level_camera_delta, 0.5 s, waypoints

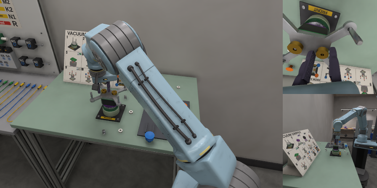R -178 514 668, -1 100 0, -96 -1 -29, 31. Base. Camera 651, 1 62 78, 100 -2 0

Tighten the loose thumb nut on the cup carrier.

R512500490500372500500 B500500500
